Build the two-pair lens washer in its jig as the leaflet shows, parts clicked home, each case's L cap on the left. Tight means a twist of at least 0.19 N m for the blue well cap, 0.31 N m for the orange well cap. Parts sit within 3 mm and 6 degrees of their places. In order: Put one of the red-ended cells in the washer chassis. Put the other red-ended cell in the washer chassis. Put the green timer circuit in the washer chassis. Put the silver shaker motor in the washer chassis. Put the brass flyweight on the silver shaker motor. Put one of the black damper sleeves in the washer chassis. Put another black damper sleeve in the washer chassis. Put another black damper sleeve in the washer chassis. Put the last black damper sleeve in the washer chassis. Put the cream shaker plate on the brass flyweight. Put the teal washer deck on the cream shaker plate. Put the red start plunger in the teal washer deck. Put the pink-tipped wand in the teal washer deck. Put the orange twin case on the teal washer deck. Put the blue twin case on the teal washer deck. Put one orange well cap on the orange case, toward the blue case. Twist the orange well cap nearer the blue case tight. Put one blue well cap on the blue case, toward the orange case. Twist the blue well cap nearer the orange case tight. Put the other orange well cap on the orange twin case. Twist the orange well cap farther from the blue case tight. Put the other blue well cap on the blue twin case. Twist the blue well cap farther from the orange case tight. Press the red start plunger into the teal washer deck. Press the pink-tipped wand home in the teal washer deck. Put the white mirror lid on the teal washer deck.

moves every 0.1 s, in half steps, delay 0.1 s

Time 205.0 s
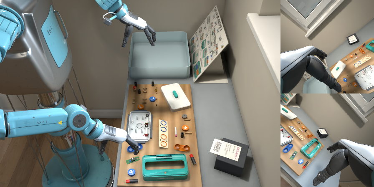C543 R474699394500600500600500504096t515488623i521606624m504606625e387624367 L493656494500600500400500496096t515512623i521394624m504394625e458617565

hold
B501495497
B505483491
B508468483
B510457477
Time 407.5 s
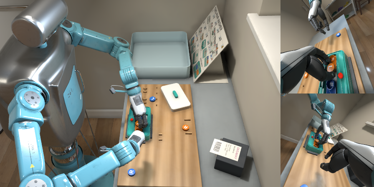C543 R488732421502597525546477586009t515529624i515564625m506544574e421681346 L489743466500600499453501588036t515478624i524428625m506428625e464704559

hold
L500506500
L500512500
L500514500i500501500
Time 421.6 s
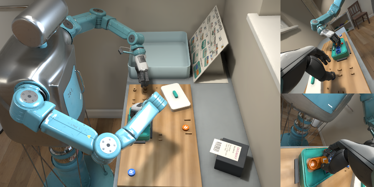C543 R489745466500600500451500587021t512529624i526565625m506565625e462697390 L493732521499597475462523590036t515478624i524428625m506428625e434684603

R500502500500554500500
R500502500500548500500t510540480
R498502501500546500500
R498502501500546500500
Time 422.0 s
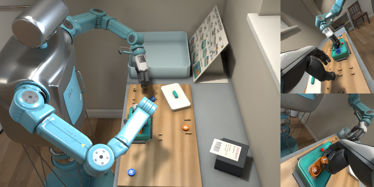C543 R489745466500600500485500599021t511529623i527564625m506566625e457699383 L493732521499597475462523590036t515478624i524428625m506428625e434684603

R500502500500546500500
R500502500500546500500t513540480
R501500502500548500500
R501500502500548500500t517540480m499479490
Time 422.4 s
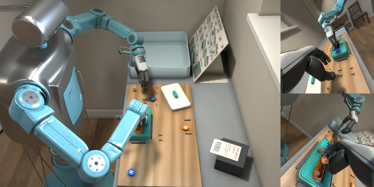C543 R489745466500600500519500598020t507530623i527563625m506566625e453701378 L493732521499597475462523590036t515478624i524428625m506428625e434684603

R501500502500538500500
hold
R500500500500506500500t519540479i493478490
hold
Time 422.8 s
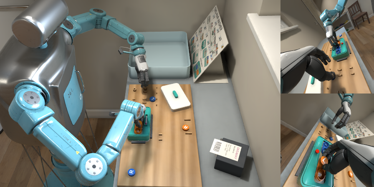C543 R489745466500600501534500594019t507530623i527563625m508565625e452702378 L493732521499597475462523590036t515478624i524428625m506428625e434684603

Rt521540479
hold
hold
R498502501500512500500t522541478i493476490
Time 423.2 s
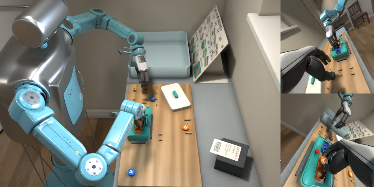C543 R489745466500600501534500594020t508530623i527564625m508565625e452702378 L493732521499597475462523590036t515478624i524428625m506428625e434684603

R498502501500522500500
R498500501500518500500
R494502502498508501500
R490504507t517539478m498493497
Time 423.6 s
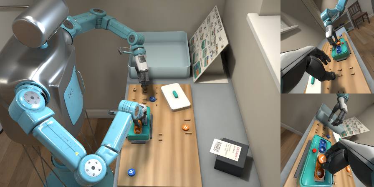C543 R490744464501600500544500590009t516533623i520566625m506548616e451703377 L493732521499597475462523590036t515478624i524428625m506428625e434684603

Rt504535482i500476490
hold
hold
Rt510533483i500473491m500495499
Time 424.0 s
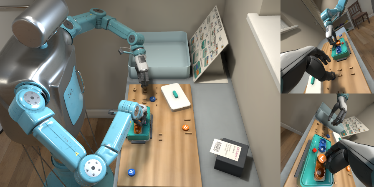C543 R491744466501600500544499590000t509543619i520561623m505551619e451703378 L493733521499597475462523590036t515478624i524428625m506428625e434684603

hold
Rm500492498
R487508502t511531483i495475490m500490496
hold
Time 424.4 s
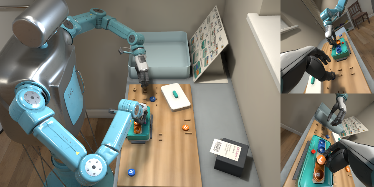C543 R491744466501600501545499589000t509542620i524560625m505550619e451703378 L493733521499597475462523590036t515478624i524428625m506428625e434684603

Rt511532483i495475490m500490496
Ri498474489
Rt511533482m500489495
Rm499488494
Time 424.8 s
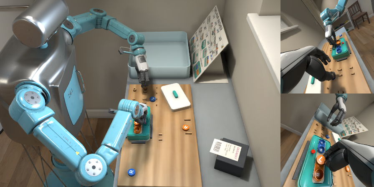C543 R491743466501600501545499589000t510542621i523560626m506550621e451703378 L493733521499597475462523590036t515478624i524428625m506428625e434684603

R484508501t509524488i497481492m499494497
R484506501t506502498i499496497m500508502
Rt505484503i500508499m500518504
Rt506481503i500510499m501519505
Rt508479504i501509500m501519506
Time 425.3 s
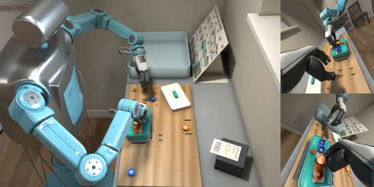C543 R490744465501600500545499589009t508537621i523565625m506556621e451703378 L493732521499597475462523590036t515478624i524428625m506428625e434684603

R492502503t510490502i501501500m501507503
R496490501t509488501i500502500m500506501
R496480501501496502500t510488501i500501500
R499482498500466500500t506492501i500501500m500503500
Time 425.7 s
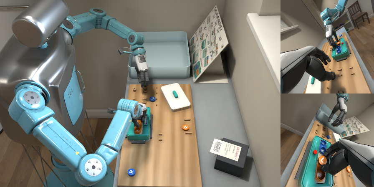C543 R489743466500600500544500590035t517521624i524570625m507571626e452702378 L493732521499597475462523590036t515478624i524428625m506428625e434684603

R503492498500432500500t498502500m500499499
R504498499500414500500t495506500
R503500501500410500500t495506500
R501500502500408500500t498504500
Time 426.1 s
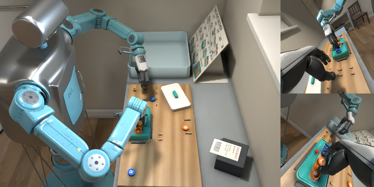C543 R489741465500600500496500600036t516520625i524571625m507571625e458697382 L493732521499597475462523590036t515478624i524428625m506428625e434684603

R501500502500408500500
R501500502502410499500
R500500500502414499500
R500510500500442500500
